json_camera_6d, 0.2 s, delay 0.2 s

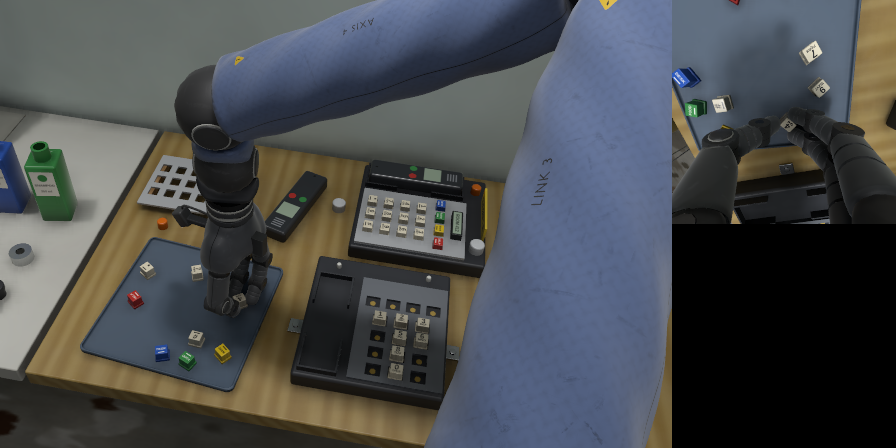R -146 109 972, -6 70 71, 41 -63 66, 8, tips 0 -16 178, 15 14 179, -15 15 179. Base. Camera 806, 6 -70 -71
{"arm": {"position": [-0.146, 0.109, 0.972], "rotation": [-0.911, -0.328, 0.252, 0.410, -0.634, 0.656], "gripper": 0.008, "thumb": [0.000, -0.016, 0.178], "index": [0.015, 0.014, 0.179], "middle": [-0.015, 0.015, 0.179]}, "base": [0.000, 0.000, 0.000]}

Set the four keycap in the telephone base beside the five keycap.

{"arm": {"position": [-0.143, 0.097, 0.960], "rotation": [-0.900, -0.345, 0.269, 0.433, -0.624, 0.650], "gripper": 0.000, "thumb": [0.000, -0.013, 0.176], "index": [0.015, 0.013, 0.178], "middle": [-0.015, 0.012, 0.177]}, "base": [0.000, 0.000, 0.000]}
